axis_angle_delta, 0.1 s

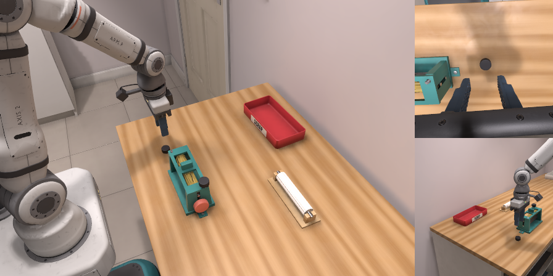R 406 170 110, 0 0 -100, -1 100 0, 42. Base. Camera 258 -594 750, 26 69 -68, 91 -41 -7

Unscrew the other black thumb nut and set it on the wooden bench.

position: 0.3 -3.1 3.1; rotation: 0.00 0.00 -1.00 26.5
base: 0.0 0.0 0.0
